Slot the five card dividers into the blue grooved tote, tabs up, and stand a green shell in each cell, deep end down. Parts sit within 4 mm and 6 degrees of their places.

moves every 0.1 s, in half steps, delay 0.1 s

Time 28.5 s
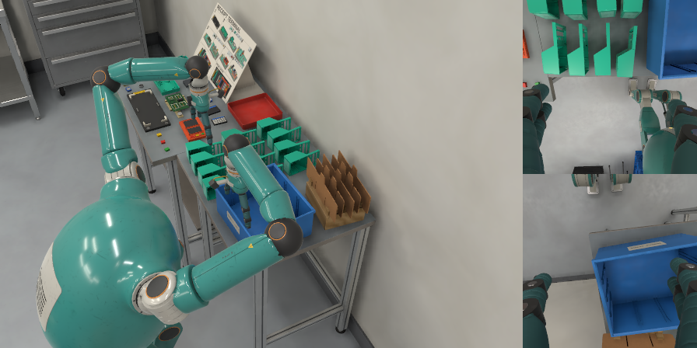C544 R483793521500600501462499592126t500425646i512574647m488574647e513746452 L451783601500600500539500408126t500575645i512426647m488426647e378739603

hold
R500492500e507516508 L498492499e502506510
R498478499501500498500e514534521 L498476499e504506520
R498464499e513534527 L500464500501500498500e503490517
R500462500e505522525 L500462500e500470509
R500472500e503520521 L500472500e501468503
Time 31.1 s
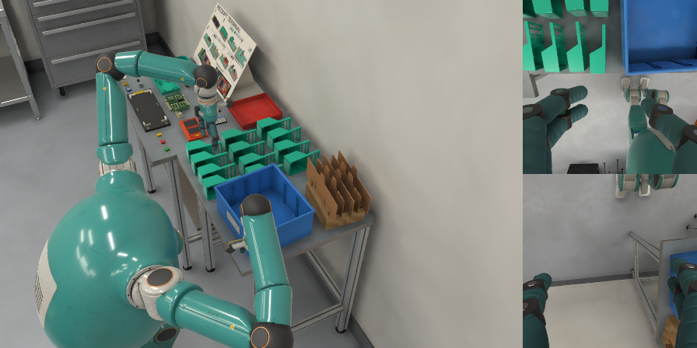C544 R497788457500600501461499592126t500425646i512574647m488574647e505751388 L459778581500600501539501408056t500542646i512469647m488469647e386722597

R526504381499500502500 L513506464t500488500i500513500m500513500e523498498
R524504385 L512504468t500488500i500512500m500512500e521500499
R521504396 L511504474t500487499i500506499m500506499e518500500
R517502412 L508504479t500487499i500505499m500505499e516500499
R514502437 L507502486t500487500
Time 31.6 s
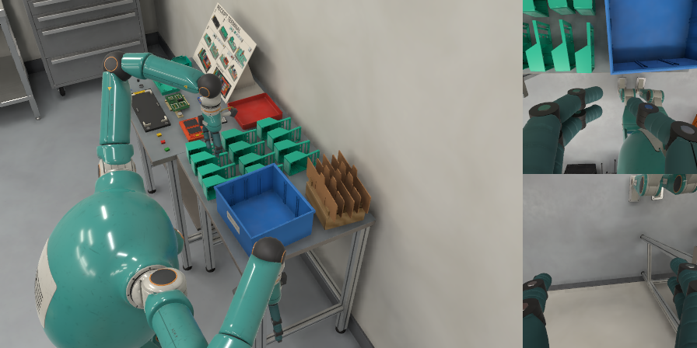C544 R504789427499600501461498592126t500425646i512574647m488574647e473749363 L462779572500600501539501408024t500526646i512485647m488485647e392722596

R511502461 L504502491t500495498i500506498m500506498
R505500482 Lt500498500i500501500m500501500
R501500494 Lt500496499i500502500m500502500
R500500500 L500500500t500487496i500506498m500506498
Lt500499500i500499500m500499500
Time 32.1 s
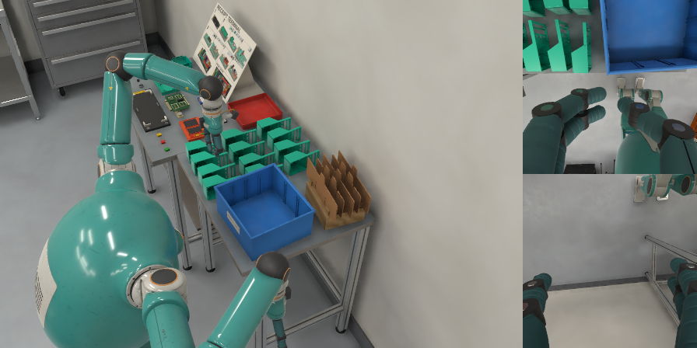C544 R506789420500600501461499592126t500425646i512574647m488574647e464748360 L463780571500600501539501408010t500516645i512488646m488488646e394721596

Lt500495499i500504499m500504499
Lt500505503i500496502m500496502
hold
L499500497496500500500
L498502495493496501500
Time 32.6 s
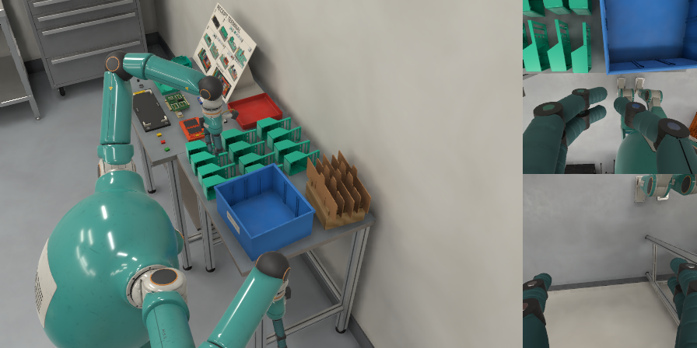C544 R506789420500600501461499592126t500425646i512574647m488574647e464748360 L463780571500600500539500408008t500514645i512488646m488488646e394721596

L497502492489490499500
L499502488483486498500
L497500483478484500500e487510512
L498500477473480500500e486512511
L500496473467476499500e483518516
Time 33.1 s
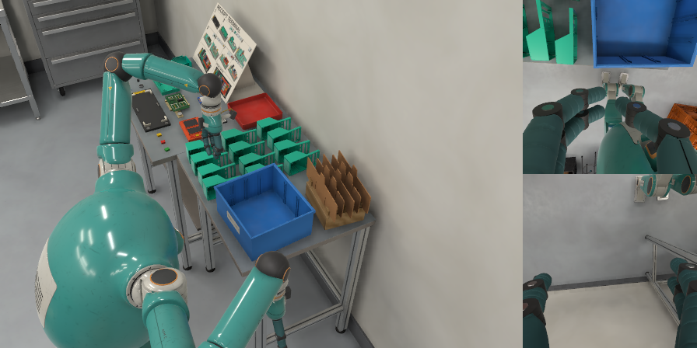C544 R506789420500600501461499592126t500425646i512574647m488574647e464748360 L463780567502599485549486414010t500514646i512487647m488487647e392723598

L501494471462472501500e482524522
L504488470456468503500e481526524
L505482467451464504500e480532526
L510474467445462508500e479536528
L513466469441460511500e479540528
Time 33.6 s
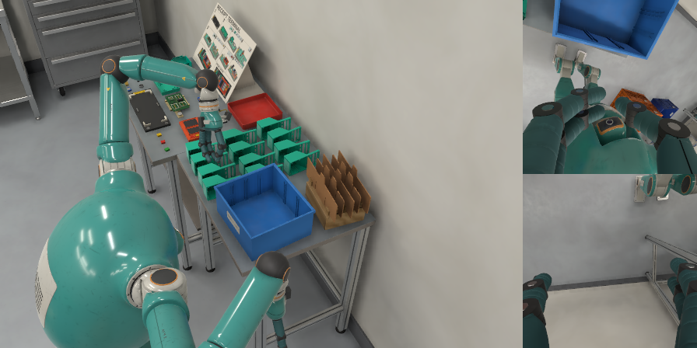C544 R506789420500600501461499592126t500425646i512574647m488574647e464748360 L464777557509585449571458443010t500515646i512487647m488487647e387730604

L518456473436458515500e479544528
L522448479430456519500e480550530
L527440491425456525500e482556531
L532434503420458529500e485560530
L538434519413460535500e488564528
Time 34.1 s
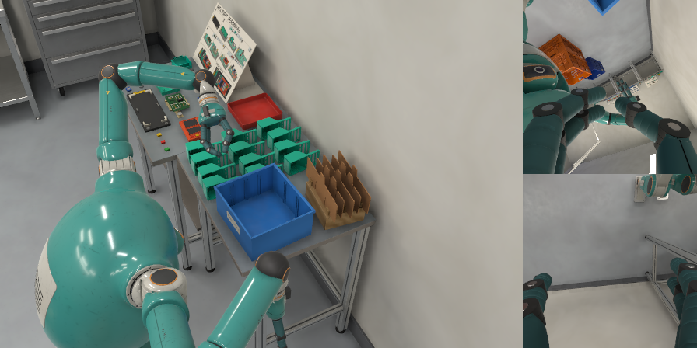C544 R506789420500600501461499592126t500425646i512574647m488574647e464748360 L470762551526542413590457506010t500515646i512487647m488487647e382742611

L546430534409462539500
L562432556406460540500e495574527
L578440573414456537500e504574524
L585452576426458532500e512564520
L587466575433462531500
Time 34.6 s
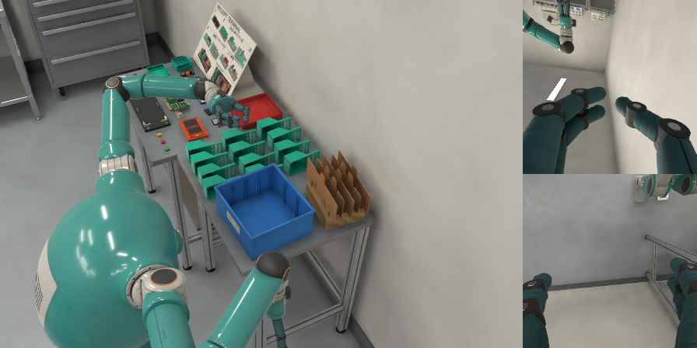C544 R506789420500600501461499592126t500425646i512574647m488574647e464748360 L487743564555483419583515553010t500515646i512487647m488487647e380759618

L589482572433466536500
L591502564435472541500
L592520553435476545500e546540512
L591536537435480548500e555536507
L587552514440486553500
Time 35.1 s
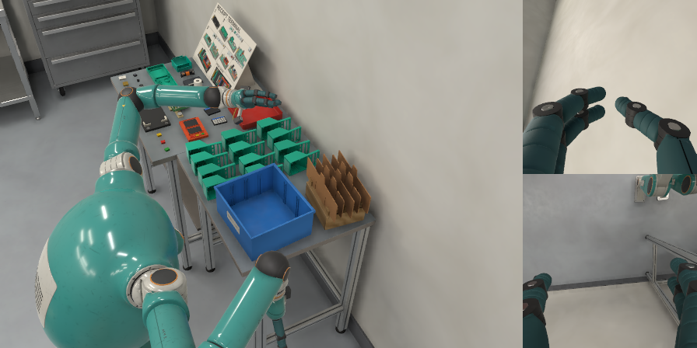C544 R506789420500600501461499592126t500425646i512574647m488574647e464748360 L512742581583469453552574543010t500515646i512487647m488487647e389772622

L584566493444490557500
L577574472449492562500
L566582453454494564500
L551568443465496561500
L533542452478496556500
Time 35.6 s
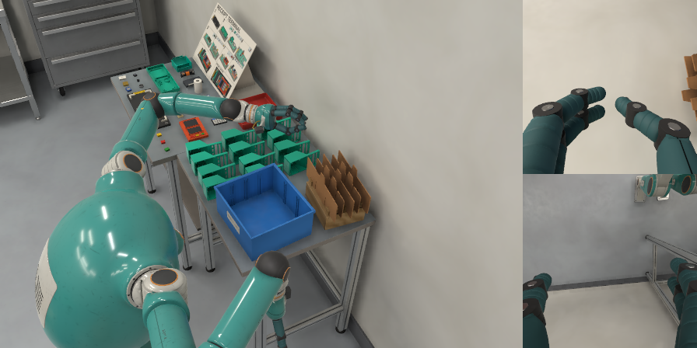C544 R506789420500600501461499592126t500425646i512574647m488574647e464749360 L533762574594501467499600501010t500515646i512487647m488487647e408777622

L517520471489494553500
L504514479495494551500
L493514479496498552500
L479514474499502551500
L468510466500506549500
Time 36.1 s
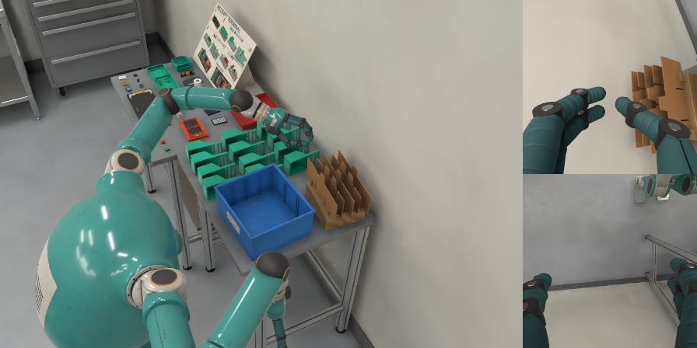C544 R506789420500600501461499592126t500425646i512574647m488574647e464749360 L536768566585543469452588491010t500515646i512487647m488487647e422770618

L458506463502508550500
L455508464502506550500e541460476
L470522471500498554500e546458471
L495540484496484556500e556462463
L513550493499472555500e561468459
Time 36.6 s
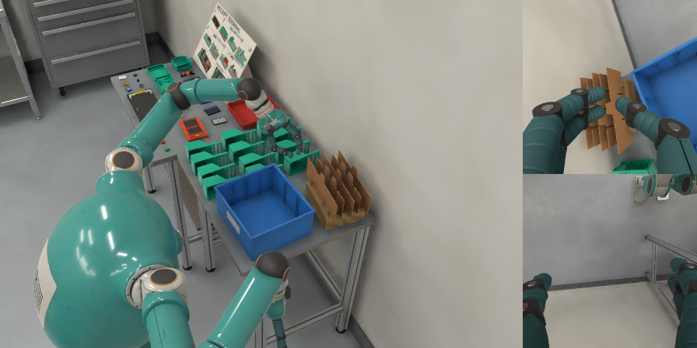C544 R506789420500600501461499592126t500425646i512574647m488574647e464748360 L526774557555577468417556492010t500515646i512487647m488487647e433760612

Re498500499 L514544498503468548500e556468456
L510536503506468541500e548472457
L504526504512468535500e541470458
L502518505513468531500e534468459
L499512506513470527500e530474462
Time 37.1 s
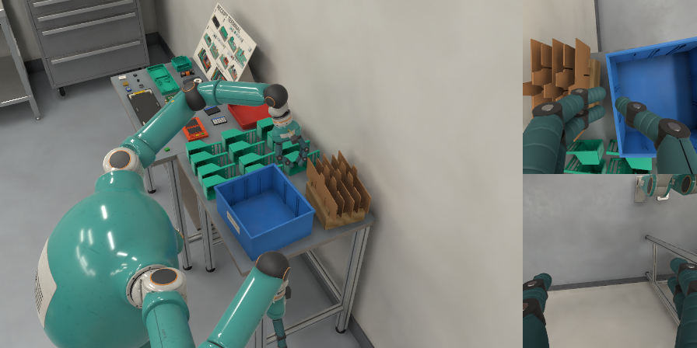C544 R506789420500600501461499592126t500425646i512574647m488574647e464748360 L528784558527595484408521466010t500515646i512487647m488487647e447752601

L498508508513474522500e527476464
L498502508511476519500e521476468
L496498507511478514500e516478472
L496498507512482513500e514486476
L497494505509486509500e511482479
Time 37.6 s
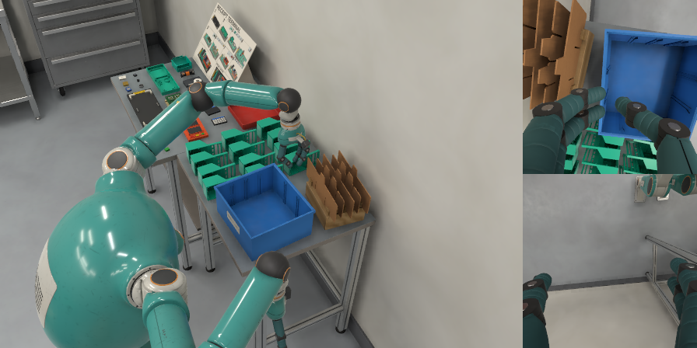C544 R506789420500600501461499592126t500425646i512574647m488574647e464748360 L527785560511599499416509447010t500515646i512487647m488487647e453746592

L498498504505490507500
L498498504504492504500
hold
hold
hold
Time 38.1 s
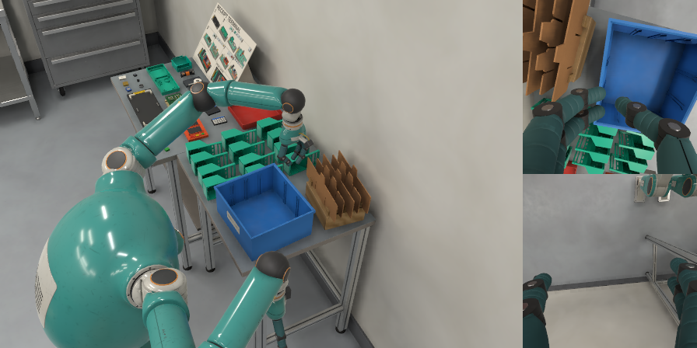C544 R506789420500600501461499592126t500425646i512574647m488574647e464748360 L526785562506600504420508441010t500515646i512487647m488487647e455743588

B501502498
B504507493
B509513486
B513519480
B517524474
B520528470
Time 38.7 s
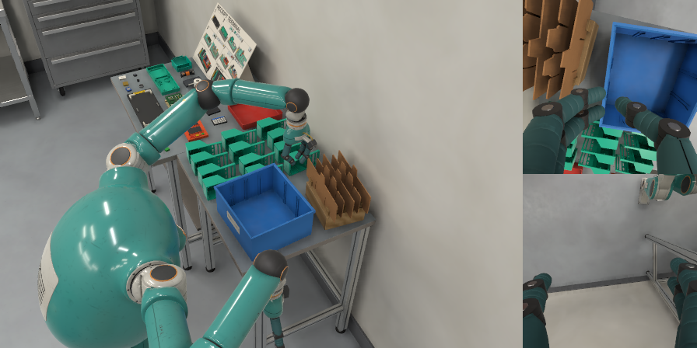C544 R505789421500600501465499594126t500425646i512574647m488574647e460748363 L531784562507600504418508444010t500515646i512487647m488487647e460743592

B522531466
B523534464
B524535463
B524534463
B523533464
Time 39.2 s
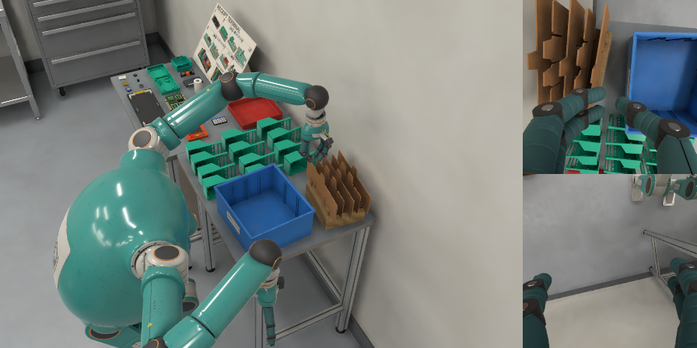C544 R502789429500600501477499597126t500425646i512574647m488574647e450748377 L545785566507600503411508455010t500515646i512487647m488487647e479743604

B521531467
B519527470
B516523475
B512518480
B508513487
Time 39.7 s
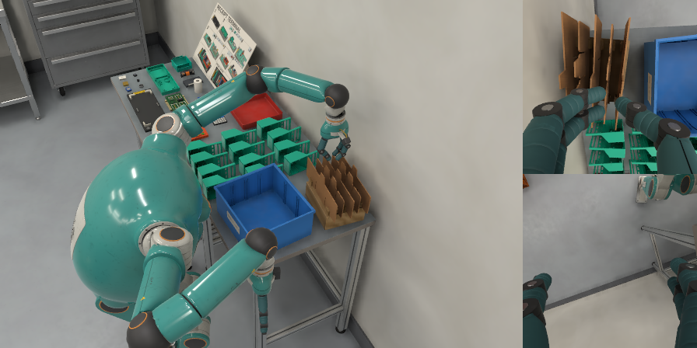C544 R500789436500600501489499599126t500425646i512574647m488574647e443748390 L560785567507600502406508466010t500515646i512487647m488487647e498743612

B504506493
hold
hold
hold
hold
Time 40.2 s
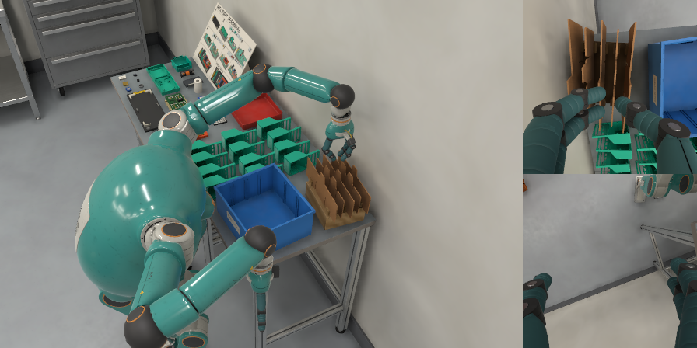C544 R500789437500600501491499600126t500425646i512574647m488574647e441748393 L562785566507600502405508468010t500515646i512487647m488487647e503743613

L501502503
L498510499
L496524498
L496544498501500498500
L496562500
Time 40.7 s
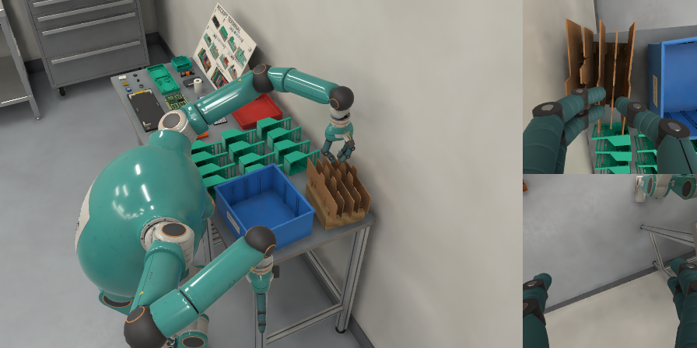C544 R500789437500600501491499600126t500425646i512574647m488574647e441748393 L562787566508600502405508468010t500515646i512487647m488487647e503744614

L496566500499500497500
L496560498499498497500
L496546498
L498534499501500498500
L502530501e501506503
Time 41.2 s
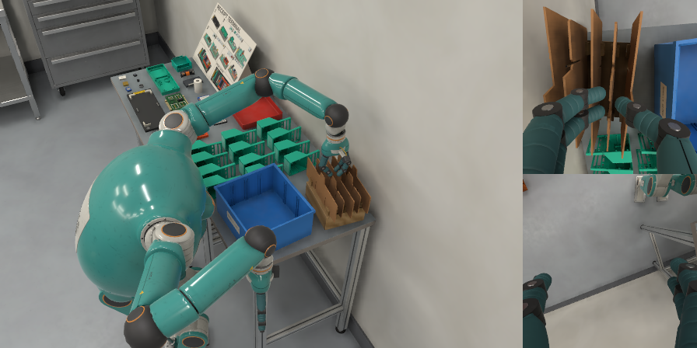C544 R500789437500600501491499600126t500425646i512574647m488574647e441748393 L561803565509600502406510468010t500515646i512487647m488487647e503751618

L502530501
L502524501
L502516501
L502506501
L500502500
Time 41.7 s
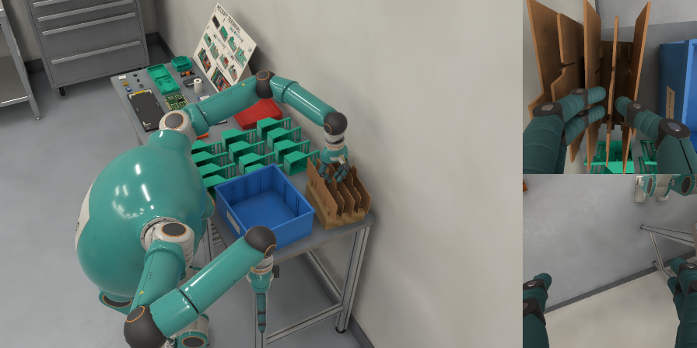C544 R500789437500600501491499600126t500425646i512574647m488574647e441748393 L562809566510599502406510468010t500515646i512487647m488487647e504753619

hold
hold
Lt500495500i500504500m500504500
Lt500494500i500505500m500505500
Lt500494500i500505500m500505500
Lt500494500i500506500m500506500
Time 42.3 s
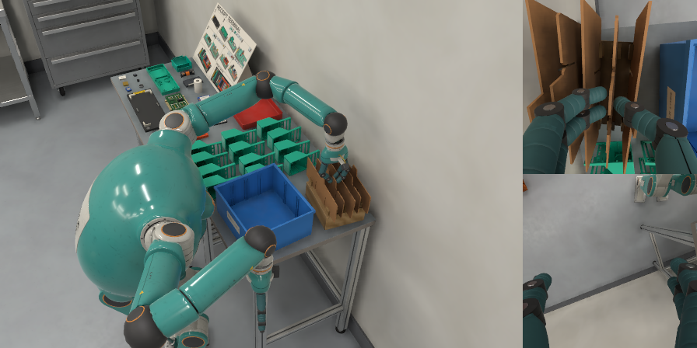C544 R500789437500600501491499600126t500425646i512574647m488574647e441748393 L562810566510599502406510468005t500511646i512490647m488490647e504754619

L500498500t500495497i500504498m500504498
L500486500t500484491i500512494m500512494
L500468500t500475484i500519489m500519489
L501440498t500473482i500521488m500521488
L500418500i500521489
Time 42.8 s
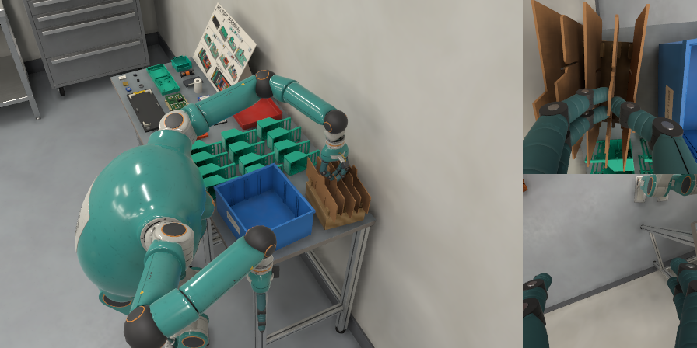C544 R500789437500600501491499600126t500425646i512574647m488574647e441748393 L562806566510599502406510468000t500507645i512493646m488493646e503752619

L500406500t500474484
L500406500m500521489e491454478
L493422496499506502500
L481442493499514502500
L456468485498530499500
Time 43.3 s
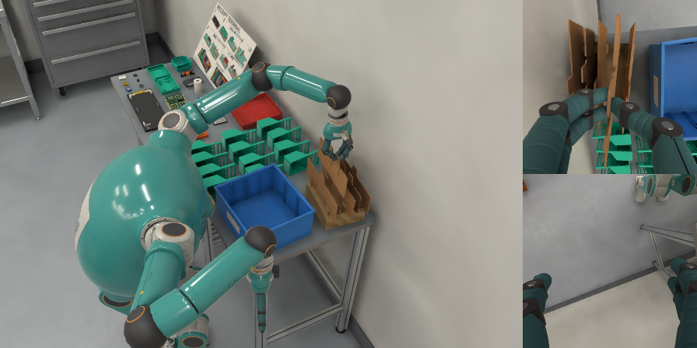C544 R500789437500600501491499600126t500425646i512574647m488574647e441748393 L561783565510599502405510469000t500507644i512493646m488493646e501742615

L431488477498548499500
L412500471497560501500
L404508468495566502500e479504541
L402530464494568504500e484510537
L402548464496570504500
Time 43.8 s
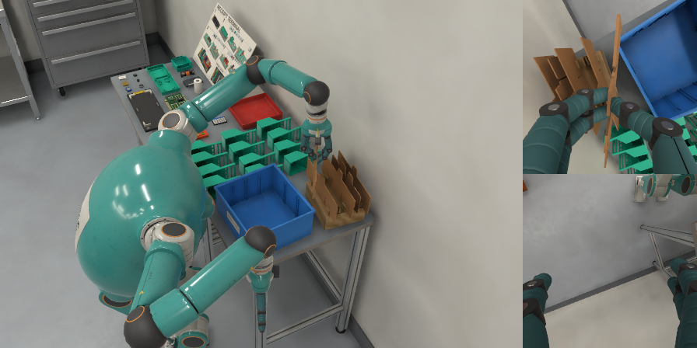C544 R500789437500600501491499600126t500425646i512574647m488574647e441748393 L542780559509599496401510514000t500507644i512493646m488493646e497741623

L400548463496570504500
L402536464496568504500
L403520465497568505500
L411508469497562505500e505502494
L434502476498546504500
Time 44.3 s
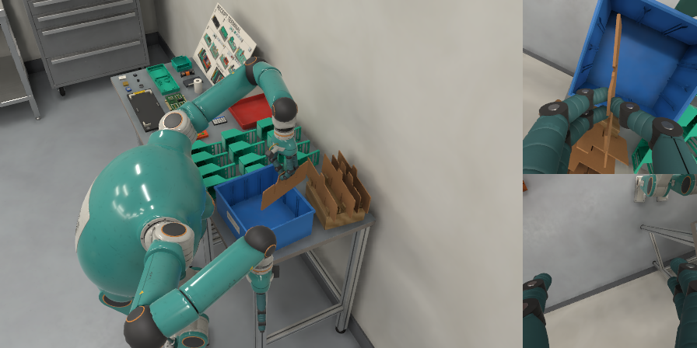C544 R500789437500600501491499600126t500425646i512574647m488574647e441748393 L515790549501599490429508570000t500507644i512493646m488493646e496746627

L459498484499530502500
L479500492499516502500
hold
hold
hold
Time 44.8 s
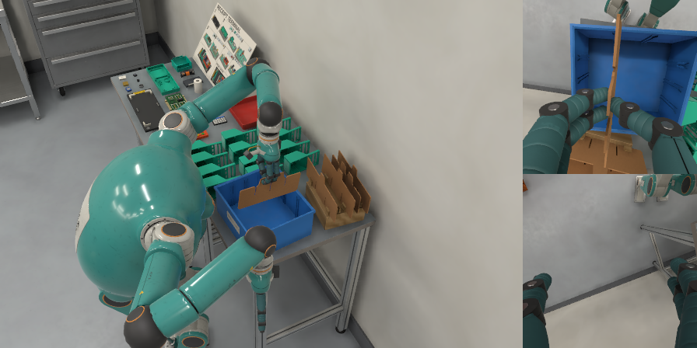C544 R500789437500600501491499600126t500425646i512574647m488574647e441748393 L505790545497599489449508586000t500507644i512493646m488493646e497745625

L499502497498498499500
L498504495496498498500
L496506494496498496500
L498506495
L497508496
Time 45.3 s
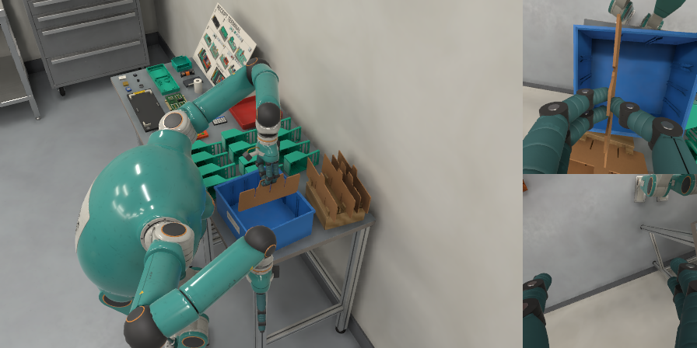C544 R500789437500600501491499600126t500425646i512574647m488574647e441748393 L504791544499599487448511585000t500507644i512493646m488493646e497746626

L498512499498500499500
L500520500
L502522501
L504518502
L505510503
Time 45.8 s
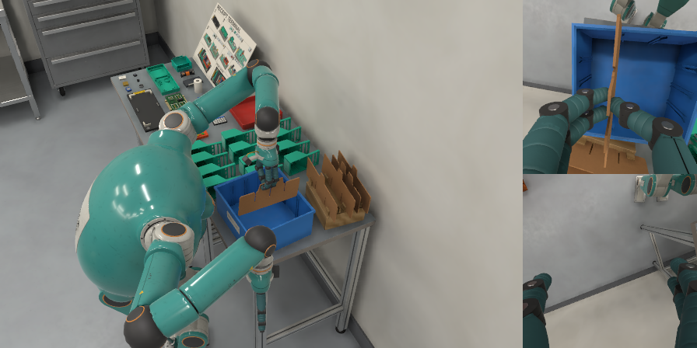C544 R500789437500600501491499600126t500425646i512574647m488574647e441748393 L504795544500599486448512585000t500507644i512493646m488493646e498748627

L504508502502500496500
L502510501504500493500
L495514497504500491500
L491518496505500489500t500475485i500521489m500522488
L489522495506500492500
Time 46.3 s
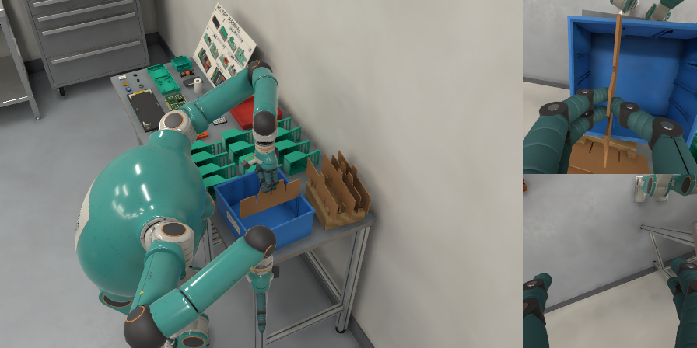C544 R500789437500600501491499600126t500425646i512574647m488574647e441748393 L504799544505599489449512585000t500507644i512493646m488493646e498748626

L491528496504500496500
L496538496
L496548498e506516501
L498558499
L500566500
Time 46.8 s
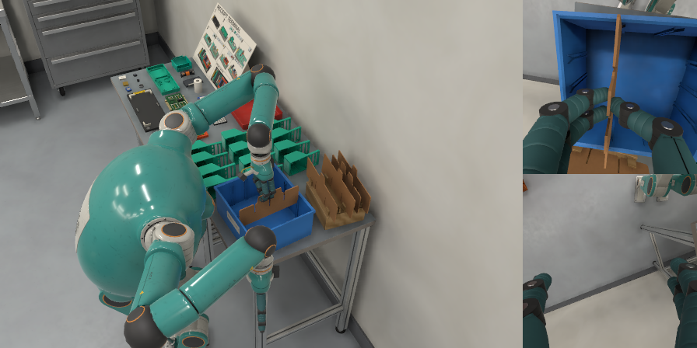C544 R500789437500600501491499600126t500425646i512574647m488574647e441748393 L503809543508599491449512585000t500507644i512493646m488493646e500751624

L500568500
L500564500
L498550499
L498534499
L500522500
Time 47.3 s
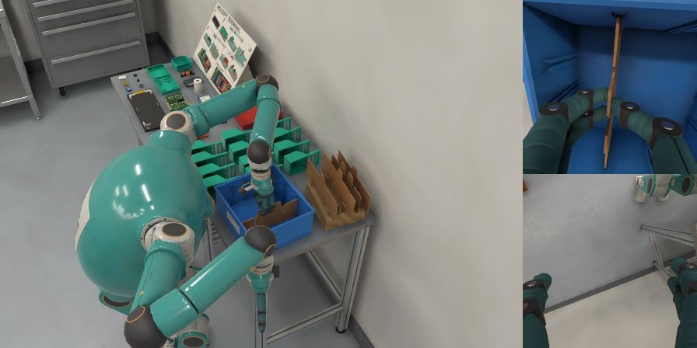C544 R500789437500600501491499600126t500425646i512574647m488574647e441748393 L503825543508599491450512586000t500507644i512493646m488493646e503760623

L501512498
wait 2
Lt500481489i500516492m500517491
Lt500493497i500506498m500506498
Lt500501500i500499500m500499500
L500502500t500502500i500498500m500498500
Lt500503500i500497500m500497500
Li500497500m500497500
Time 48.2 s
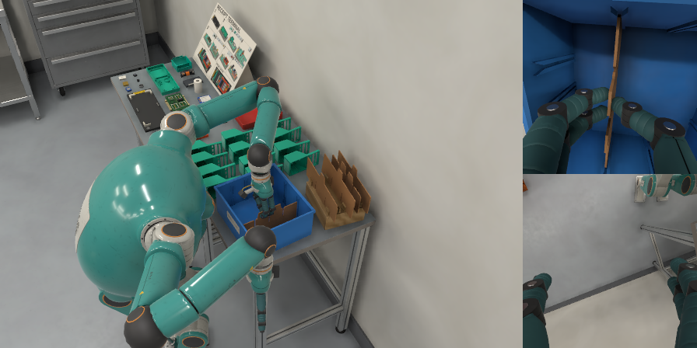C544 R500789437500600501491499600126t500425646i512574647m488574647e441748393 L503827543508599491450512586001t500510645i512492646m488491646e504762623

Lt500502500
Li500498500m500498500
Lt500502500i500498500m500498500
Li500498500
hold
Lt500501500m500499500
L500498500
L500488500
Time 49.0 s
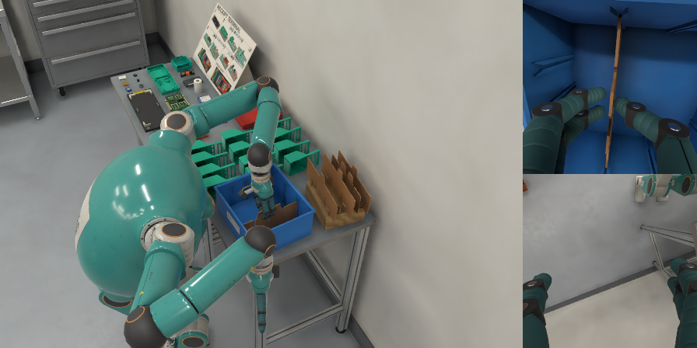C544 R500789437500600501491499600126t500425646i512574647m488574647e441748393 L503827543508599491450512586009t500513645i512488646m488488646e504762623

L500474500500498500500
L505452503500496500500
L516432508500492500500e484456510
L538416522500478500500
L560410537502464501500
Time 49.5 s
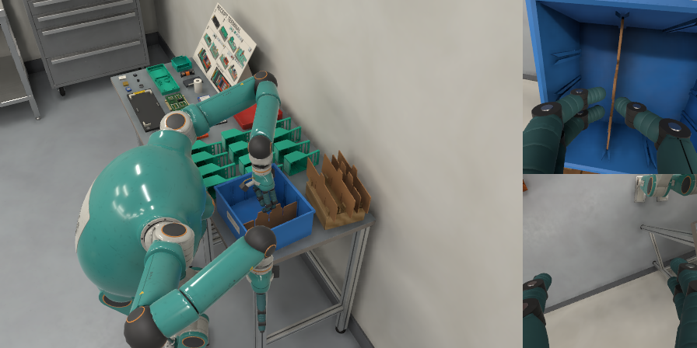C544 R500789437500600501491499600126t500425646i512574647m488574647e441748393 L504817544508599491447512584009t500514645i512487646m488487646e502756625

L581414548501452503500
L594424554499444502500
L598448558499440502500
L600470559502440501500e493492505
L599488557502440501500e499494497
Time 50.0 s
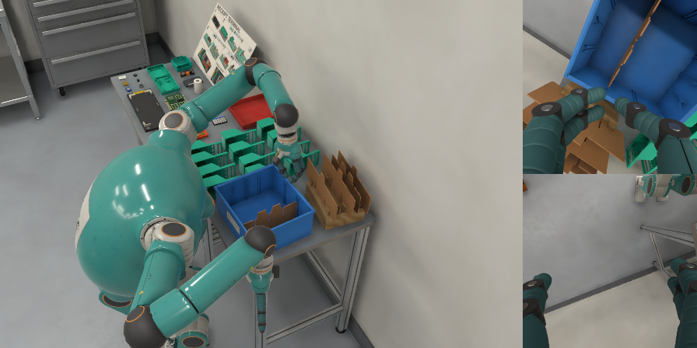C544 R500789437500600501491499600126t500425646i512574647m488574647e441748393 L526796557510599494415511552009t500514645i512487646m488487646e495748631

L599498557500440500500e507500490
L601502557500440500500e512504486
L599502557501440498500
L594502554501444498500
L585502549500450500500
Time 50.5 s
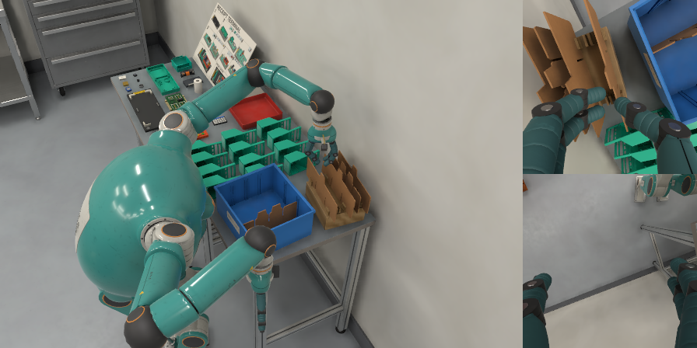C544 R500789437500600501491499600126t500425646i512574647m488574647e441748393 L554794573510600500401510498009t500514645i512487646m488487646e497748628

L563504536502462501500
L541504521503476499500
L521502508501490498500
L505500503501496498500
L500500500
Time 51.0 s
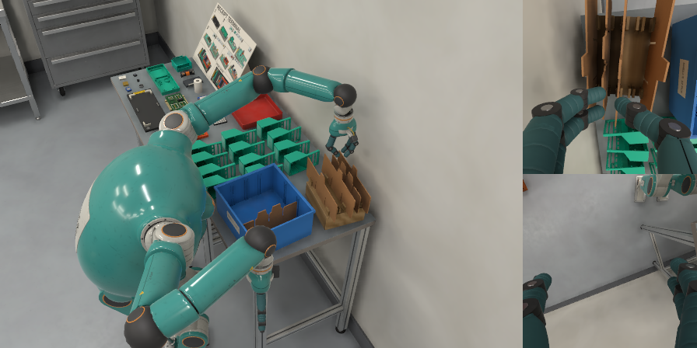C544 R500789437500600501491499600126t500425646i512574647m488574647e441748393 L568794581509600503406509468009t500514645i512487646m488487646e502750621

hold
L500502500
L502510501
L505520503
L512532504501500498500
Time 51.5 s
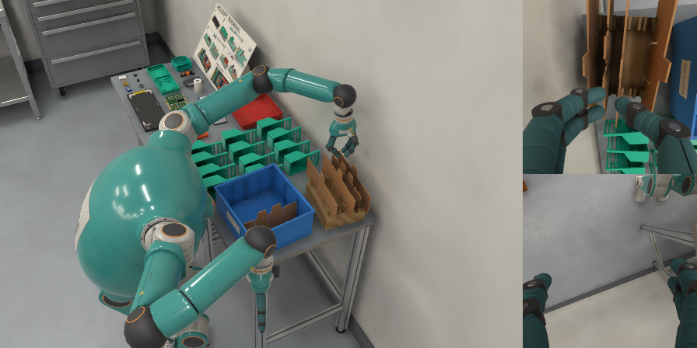C544 R500789437500600501491499600126t500425646i512574647m488574647e441748393 L569795581510599503406510468009t500514645i512487646m488487646e502751622

L513540505
L509536504
L505530503e504508502
L504526502e502504501
L502528501
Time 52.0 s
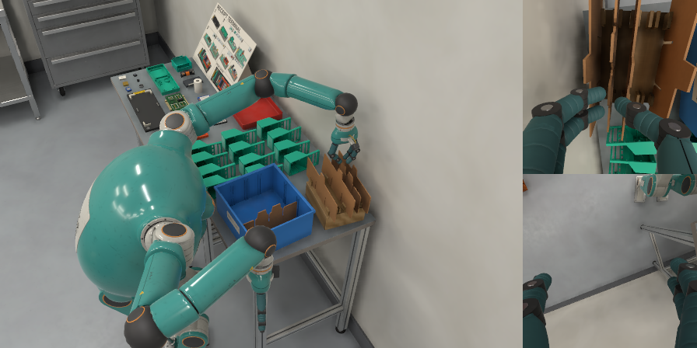C544 R500789437500600501491499600126t500425646i512574647m488574647e441748393 L571804582510599504406511468009t500514645i512487646m488487646e503754622

L502524501
L504514502
L502506501
hold
hold
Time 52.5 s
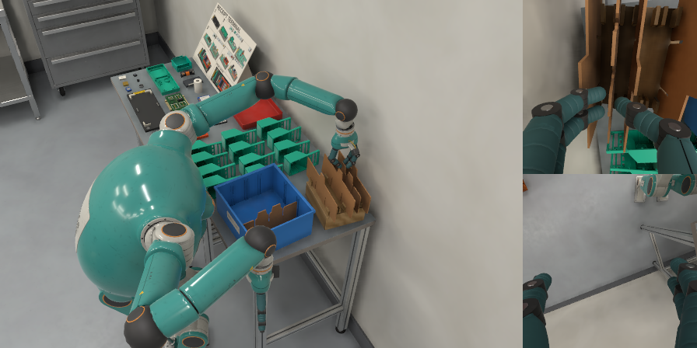C544 R500789437500600501491499600126t500425646i512574647m488574647e441748393 L572809583510599504406511468009t500514645i512487646m488487646e503756622

L500500500
Lt500497500i500503500m500504500
Lt500496500i500504500
Lm500504500
Lt500496500i500504500m500505500
Lt500496500i500504500m500505500
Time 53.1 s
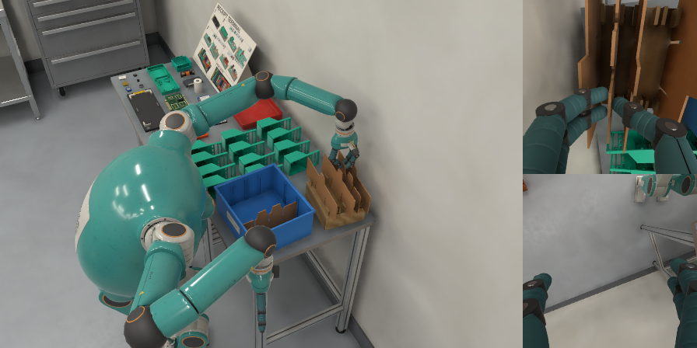C544 R500789437500600501491499600126t500425646i512574647m488574647e441748393 L572809583510599503406511468002t500510645i512491646m488491646e503756623

Lt500501500i500504500m500505500
Lt500496498i500503499m500504498
Lt500485492i500511495m500511494
Lt500474485i500517490m500518490
Lt500472483i500519489m500520489
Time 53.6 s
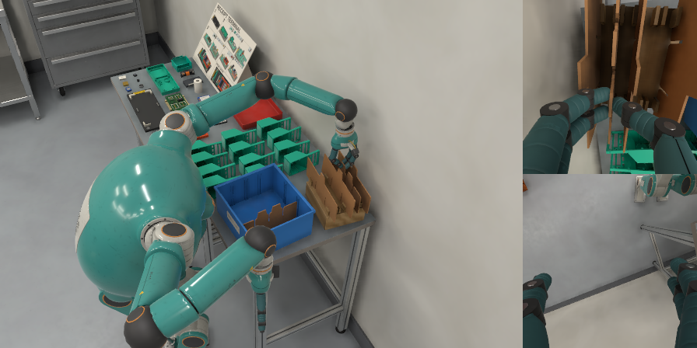C544 R500789437500600501491499600126t500425646i512574647m488574647e441748393 L572809583510599503406511468000t500509645i512494646m488494646e503756623

L500498500i500520489
L500486500t500474484m500521489
L500468500
L501440498
L501416498
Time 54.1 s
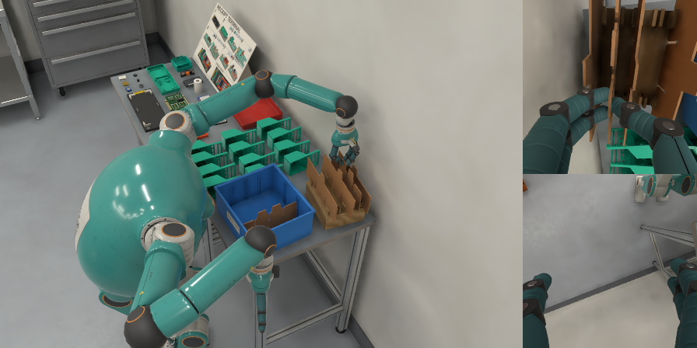C544 R500789437500600501491499600126t500425646i512574647m488574647e441748393 L572804583510599504406511468000t500508644i512494646m488494646e503755622

L500402500
L498404499e496452471
L490422497500506500500
L478444495500516500500
L447470489498532499500
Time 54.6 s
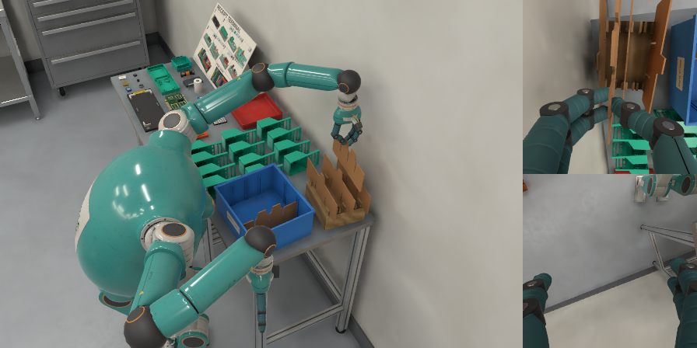C544 R500789437500600501491499600126t500425646i512574647m488574647e441748393 L570781582511599503405511471000t500507644i512494646m488494646e502745617

L419488484496550500500
L396500479496562500500
L387508475495568502500e455504567
L386530474496570504500e460510558
L386552474496570504500e463522555
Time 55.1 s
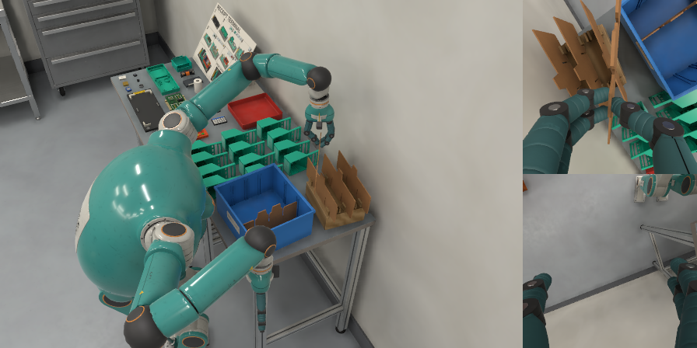C544 R500789437500600501491499600126t500425646i512574647m488574647e441748393 L546780576510599495403511521000t500507644i512494646m488494646e492744632

L386560474496570504500e467524548
L386550474495570506500
L387530475496568507500
L396512475497564505500
L422504481497548505500
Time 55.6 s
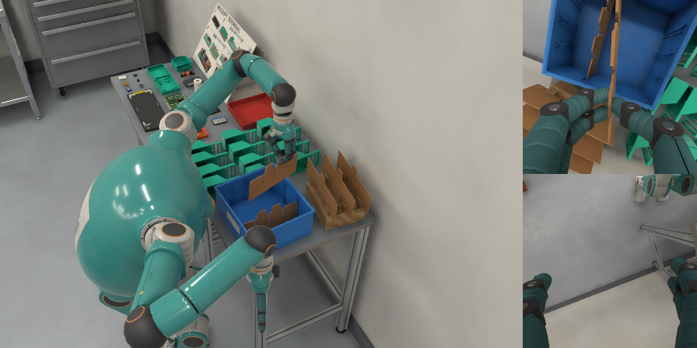C544 R500789437500600501491499600126t500425646i512574647m488574647e441748393 L515792570501599489434509575000t500507644i512494646m488494646e484748643

L450502488497532505500
L477500493498516504500
hold
L500500500
hold
